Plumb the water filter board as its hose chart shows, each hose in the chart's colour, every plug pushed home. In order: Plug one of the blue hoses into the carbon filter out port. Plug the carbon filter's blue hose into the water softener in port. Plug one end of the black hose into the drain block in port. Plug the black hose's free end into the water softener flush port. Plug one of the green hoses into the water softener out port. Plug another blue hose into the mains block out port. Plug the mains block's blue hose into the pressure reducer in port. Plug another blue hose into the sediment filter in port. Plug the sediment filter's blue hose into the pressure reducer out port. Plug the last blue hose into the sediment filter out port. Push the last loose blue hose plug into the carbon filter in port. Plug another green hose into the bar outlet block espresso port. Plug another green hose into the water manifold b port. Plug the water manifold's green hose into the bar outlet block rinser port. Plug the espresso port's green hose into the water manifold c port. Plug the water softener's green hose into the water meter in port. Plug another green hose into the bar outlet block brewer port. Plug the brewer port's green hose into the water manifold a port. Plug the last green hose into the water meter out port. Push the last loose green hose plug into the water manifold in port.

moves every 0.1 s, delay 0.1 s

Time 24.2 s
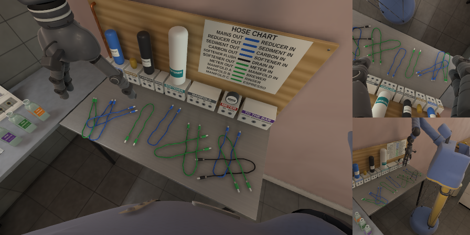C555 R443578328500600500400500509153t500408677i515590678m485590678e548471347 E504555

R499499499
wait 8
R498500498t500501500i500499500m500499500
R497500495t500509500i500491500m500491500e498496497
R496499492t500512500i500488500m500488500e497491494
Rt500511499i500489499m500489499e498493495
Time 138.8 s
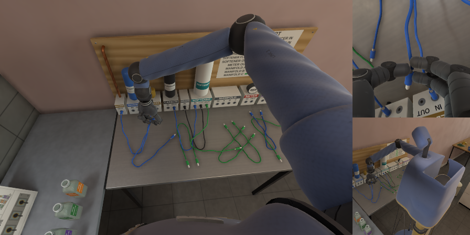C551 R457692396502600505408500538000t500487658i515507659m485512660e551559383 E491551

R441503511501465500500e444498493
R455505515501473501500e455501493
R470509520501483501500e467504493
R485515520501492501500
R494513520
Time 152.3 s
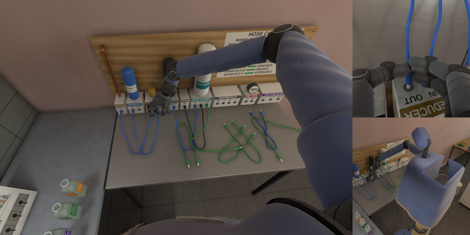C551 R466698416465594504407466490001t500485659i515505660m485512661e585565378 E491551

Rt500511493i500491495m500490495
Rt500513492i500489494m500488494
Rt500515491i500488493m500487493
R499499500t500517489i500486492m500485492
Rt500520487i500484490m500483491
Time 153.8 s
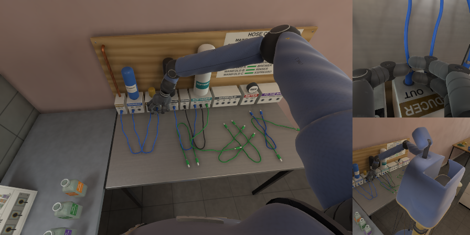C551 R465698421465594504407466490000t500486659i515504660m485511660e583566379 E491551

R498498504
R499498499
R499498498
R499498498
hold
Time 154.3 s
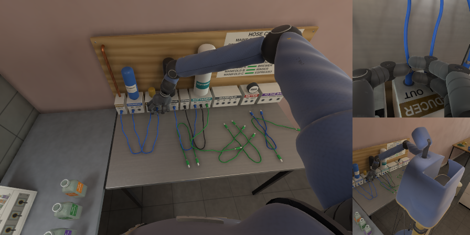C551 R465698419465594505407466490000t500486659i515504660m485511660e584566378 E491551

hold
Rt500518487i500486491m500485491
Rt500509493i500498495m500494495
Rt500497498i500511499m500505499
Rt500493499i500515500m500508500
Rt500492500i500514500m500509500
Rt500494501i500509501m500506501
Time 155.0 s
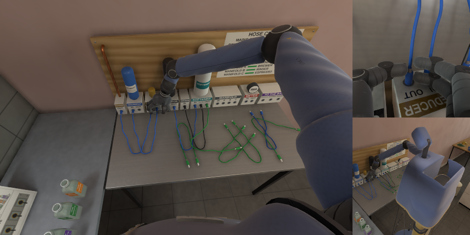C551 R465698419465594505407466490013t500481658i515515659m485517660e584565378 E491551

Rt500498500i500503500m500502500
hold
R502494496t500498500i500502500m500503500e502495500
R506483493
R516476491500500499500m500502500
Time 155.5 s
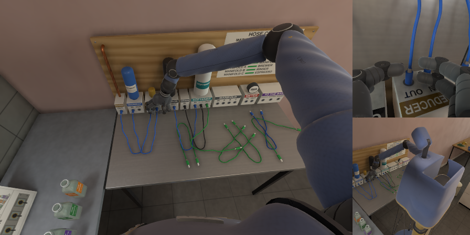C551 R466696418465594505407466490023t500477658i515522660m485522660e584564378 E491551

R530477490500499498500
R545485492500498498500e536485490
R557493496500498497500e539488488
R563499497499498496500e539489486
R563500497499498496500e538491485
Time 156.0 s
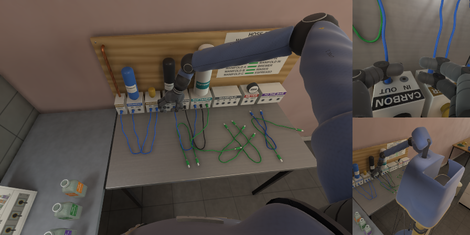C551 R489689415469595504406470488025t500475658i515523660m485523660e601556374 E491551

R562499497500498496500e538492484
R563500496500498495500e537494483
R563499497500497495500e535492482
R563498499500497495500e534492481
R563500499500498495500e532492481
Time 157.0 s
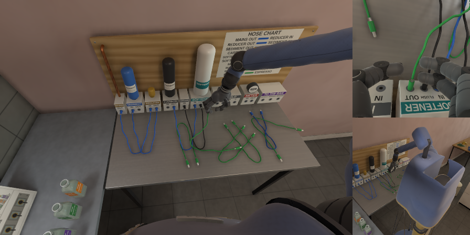C551 R558689414483598503404484479025t500475658i515523660m485523660e640546351 E491551

R562500508500498495500e525512479
R562500509501498495500e520504482
R561499511501498496500e514498486
R561498512501498496500
R562499512501498495500
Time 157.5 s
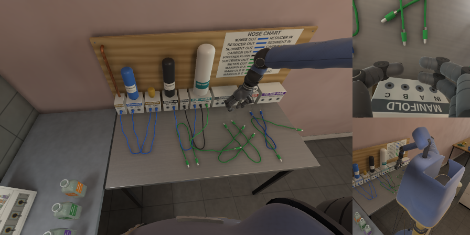C551 R593690420489599503404490475025t500475658i515523660m485523660e652546339 E491551

R562498512501498495500e512510488
R560500512501498495500e508511491
R559505511501498495500e504507497
R547514509501498496500e498508503
R529526506
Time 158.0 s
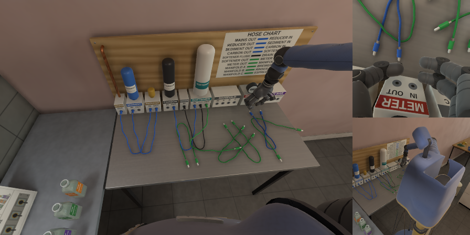C551 R626693426496600504404498471025t500475658i515523660m485523660e657550333 E491551

R513533502501500498500
R503532500
R499521499
R498508498
R499500498
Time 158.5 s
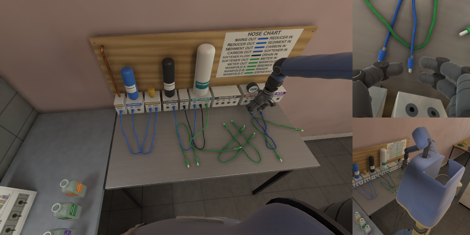C551 R632707427498600504404500471025t500475658i515523660m485523660e655557336 E491551

hold
hold
hold
hold
R499497500
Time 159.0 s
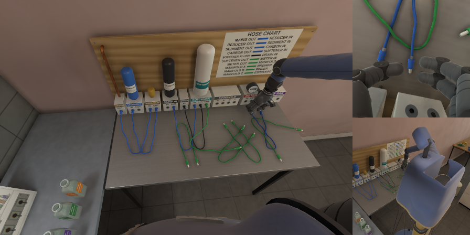C551 R632707427498600505404500471025t500475658i515523660m485523660e655557336 E491551

hold
hold
hold
R499508497
R499518496
R499522496e491512507
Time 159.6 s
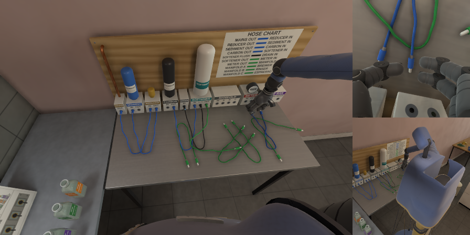C551 R632708427498600505404500471025t500475658i515523660m485523660e654558336 E491551

R499519496
R499514497
R499510498t500505500i500496500m500496500
R499505499t500506500i500495500m500495500
R499502498m500495500
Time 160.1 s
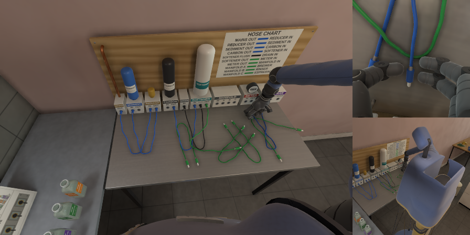C551 R632719426499600505404500471024t500476659i515522660m485522660e652562338 E491551

R499501498t500504500i500496501m500495500
Ri500496501m500495500
Rt500503500m500495500
Rt500503500i500496501m500495500
Rt500504500m500495500
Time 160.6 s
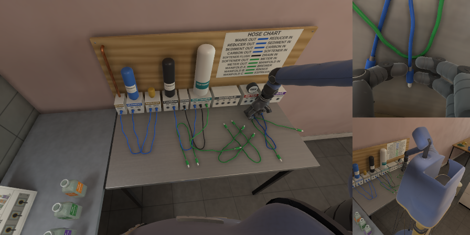C551 R632719427498600505404500471010t500483659i515516659m485514660e652563339 E491551

Rt500500499i500501501m500499499
Rt500504497i500498500m500496498
Rt500508495i500495498m500493496
Rt500511494i500493498m500491496
hold
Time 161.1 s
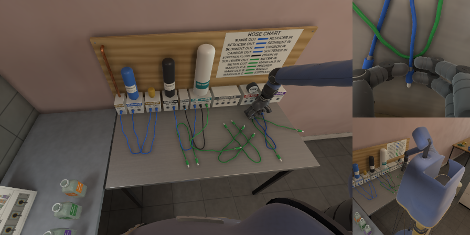C551 R632720427498600505404500471007t500484659i515513658m485513660e652563339 E491551

hold
Rm500490496
Rt500510494i500496499
R500498498
R500494498
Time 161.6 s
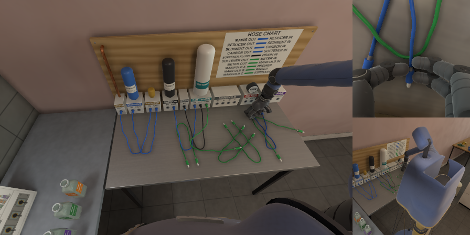C551 R632720426498600505404500471004t500485659i515510658m485513660e652563339 E491551

R499490498
R499482499
R499477499
R499482499
R499493498
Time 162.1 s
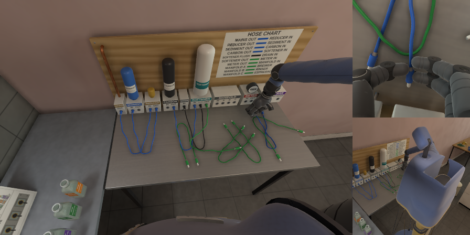C551 R632713426498600505404500471004t500485659i515509658m485513660e654560336 E491551

hold
hold
R499486499t500513492i500495497m500488494
R499470498t500519487i500490494m500483491e504488497
R498452497t500520486i500488493m500481490e508479493
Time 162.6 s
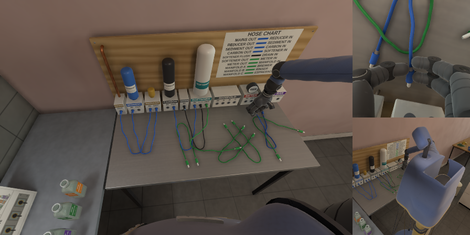C551 R632709426499600505404500471004t500485659i515509658m485513660e655559335 E491551

R495442494t500521486e511476489
R490437490m500480490e512475486
R484436485t500521485i500490494e510478486
R479438481498501500500i500489494m500479489e509479487
R477440478e508480487
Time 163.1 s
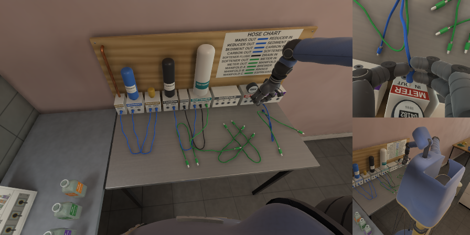C551 R627678422498600506404500471002t500486660i515507658m485513661e663545326 E491551

R475440477498501499500
R475440475498501500500
R475439476501501504500
R476441475504501508500e520493466
R477441474505501509500
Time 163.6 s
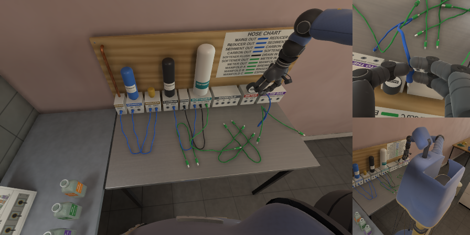C551 R614646410495600508404498473002t500486660i515507658m485513661e670536314 E491551

R477440475506501510500
R476441476506501509500
R475441476505501509500
R475441476504501508500
R475441476503501508500e509500478
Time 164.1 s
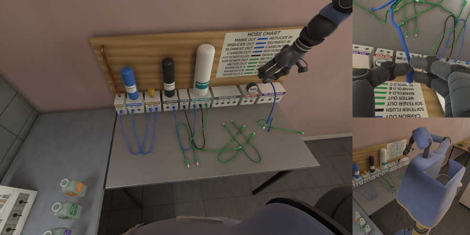C551 R601615399480596520405485474001t500486660i515506658m485513661e679537295 E491551

R475441476503500507500e507498482
R474441476503500507500t500522484i500489493m500479489e504496486
R471443476501501505500
R469446476
R468459480498500500500e492478512
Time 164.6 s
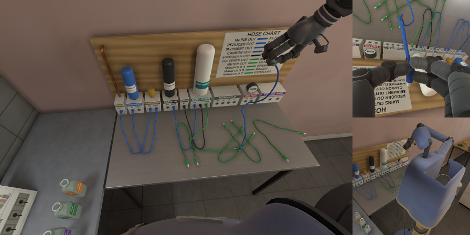C551 R587585387471592526406477474001t500486661i515506658m485513661e682534288 E491551

R470470485496500498500e490470514
R473476487496501497500e488466513
R469478486496501497500e486465514
R457479482495500496500e478458523
R446482481494501494500e467452535
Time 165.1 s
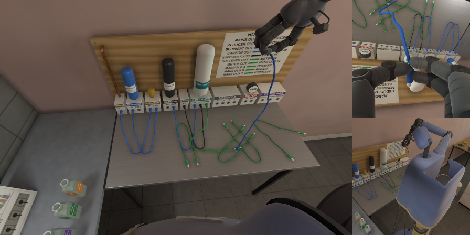C551 R571570379475594522405480477001t500486661i515506658m485513661e676516296 E491551

R440490482493501493500e460452541
R438498484493501493500e456457542
R439504486494501494500e453463541
R440510487494500494500e449469542
R441512487494500494500e445474543
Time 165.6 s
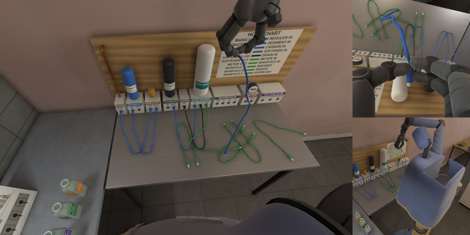C551 R540569371488599511402491481001t500486661i515506658m485513661e653490318 E491551

R441513488494501494500e441478543
R440515489494501495500e438483542
R438519491495501495500e436489541
R448523497496501497500e445492531
R467525505498501499500e466493515
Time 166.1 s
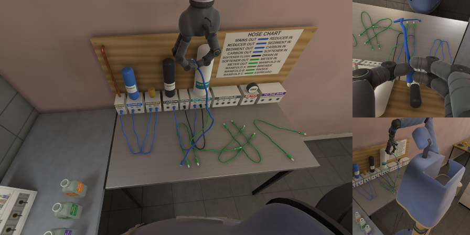C551 R509578366500600501401500483001t500486661i515506658m485513661e617476342 E491551

R485530513500501502500e486506512
R495540521e498524518
R492549525501500504500e497534524
R481554524501500504500e489537528
R470554520501500504500e481537530
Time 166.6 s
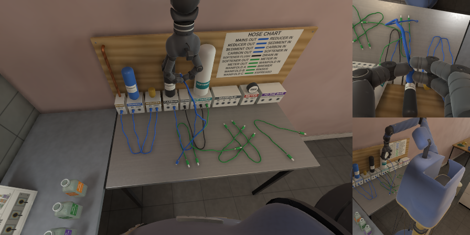C551 R501600376498600500401498484001t500486661i515506658m485513661e604481353 E491551

R464554516502500504500e478538529
R463553514502500505500e478538526
R464552513502500505500e478539524
R465551513502500505500e477540523
R464552514502500505500e475543522
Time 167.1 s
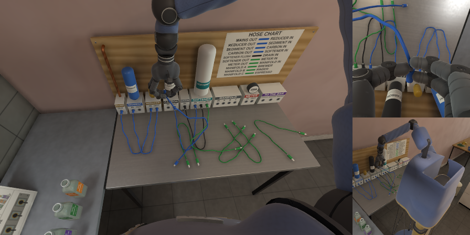C551 R483629385492600501402492484001t500486661i515506658m485513661e590499368 E491551

R463552514502500505500e475543520
R463552514502500505500e474543517
R471540511502500504500e482534512
R486519505e495520506
Re504506501
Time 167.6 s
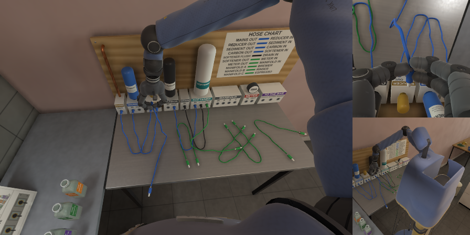C551 R465655391486599502402486484000t500486661i515506658m485513661e574519377 E491551

hold
R501499499501500501500
R499499500
hold
hold
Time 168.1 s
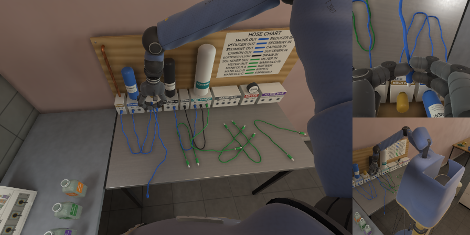C551 R465654392484599503402485484000t500486661i515506658m485513661e574521378 E491551

hold
R499499498
hold
R500499498
hold
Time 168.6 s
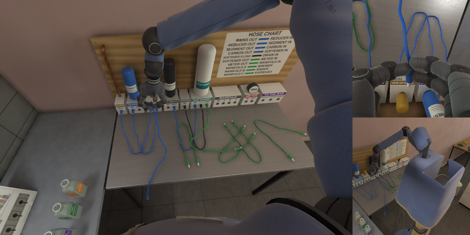C551 R465655392484599503402485484000t500486661i515506658m485513661e575521378 E491551

hold
hold
hold
hold
hold
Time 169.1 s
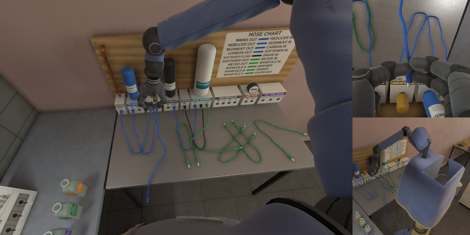C551 R465655392484599503402485484000t500486661i515506658m485513661e575521378 E491551

hold
hold
hold
R483521505500500501500
R467543511500500503500e472538511
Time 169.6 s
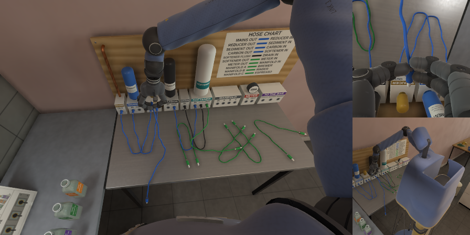C551 R465655392484599504403485484000t500486661i515506658m485513661e575521378 E491551

R461554514501500504500e467543510
R461552515501500504500e469544508
R463551513501500504500e472545506
R466546513502500504500e471543503
R476540515502500503500e477536502
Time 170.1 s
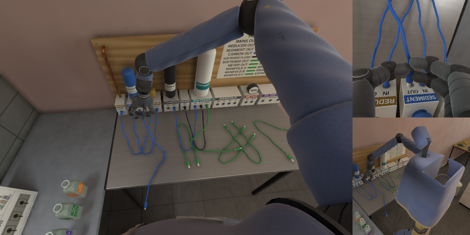C551 R445685400478598503404479484000t500486661i515506658m485513661e558543382 E491551

R484530519
R490521521
R495516518501500501500
R498507511
R499502503
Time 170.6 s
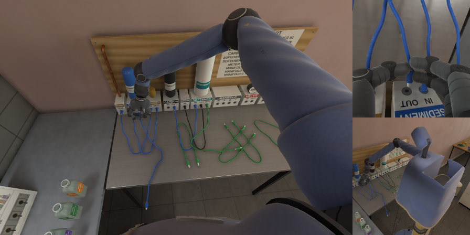C551 R439698410476597504404477483000t500486661i515506658m485513661e549555383 E491551

hold
hold
hold
hold
hold
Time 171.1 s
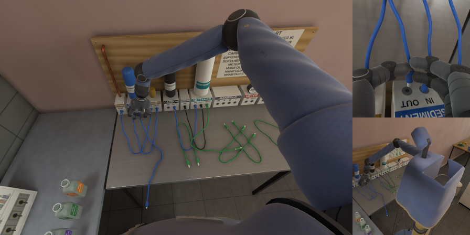C551 R439698411476597505404477483000t500486661i515506658m485513661e549556383 E491551

hold
hold
hold
hold
hold
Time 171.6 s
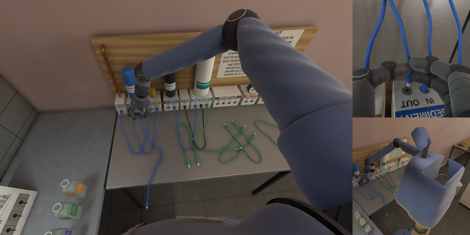C551 R439698411476597505404477483000t500486661i515506658m485513661e549556383 E491551

hold
hold
hold
hold
hold
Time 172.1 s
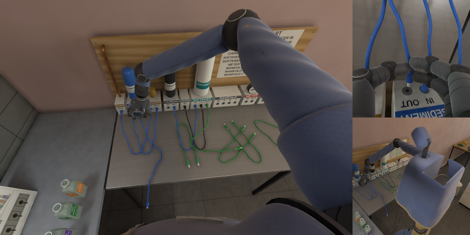C551 R439698411476597505404477483000t500486661i515506658m485513661e549556383 E491551

R499498500501504501500
R498498502502507501500
R499498502
R498498502
R498498502
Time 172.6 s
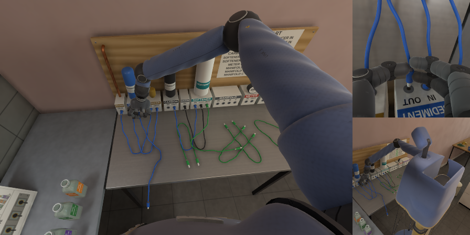C551 R439698412475597508404476488000t500486661i515506658m485513661e550557383 E491551

R498499502
R499499503
R499499503
R499498504e496501500
R499498505e495500500
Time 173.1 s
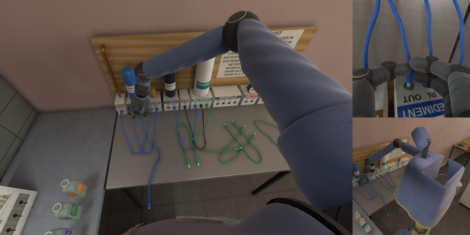C551 R438698414475597508404476488000t500486661i515506658m485513661e549557383 E491551

Re496500500
R499499502
hold
hold
R499498503
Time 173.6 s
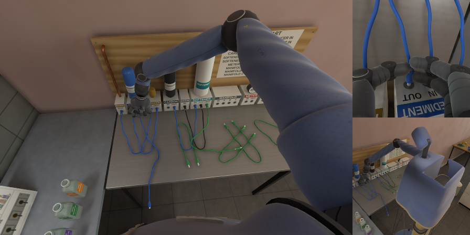C551 R438698415475596508404476488000t500486661i515506658m485512661e548556383 E491551

R499497505
R499497507
R499497507
R499497508
R499497510
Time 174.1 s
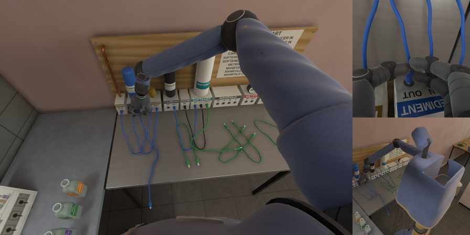C551 R438698417475597507404476488000t500486661i515506658m485512661e548556383 E491551

R498498512
R498498513
hold
hold
R499497503
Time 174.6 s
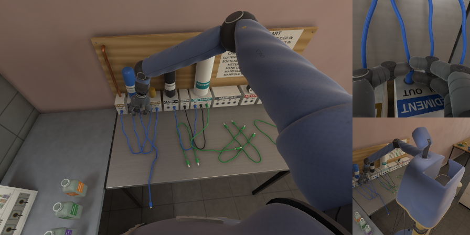C551 R438698419475597507404476488000t500486661i515506658m485512661e547557384 E491551

R500497498
R500497497
R500497497
Rt500521485i500491494m500480489
Rm500480490
